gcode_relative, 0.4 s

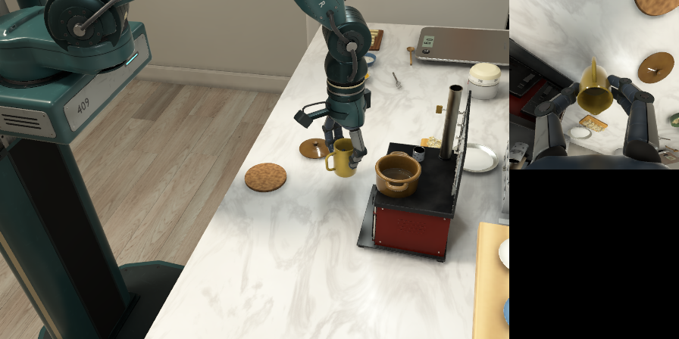R 539 120 850, 0 0 -100, -69 72 0, 33, tips 0 -24 122, 10 23 123, -10 24 123. Camera 689 -603 1436, -32 70 -63, 94 33 -10

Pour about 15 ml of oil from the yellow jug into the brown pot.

G91 G1 X0.3 Y0.3 Z15.1 A0.0 B0.0 C0.0 S18.1
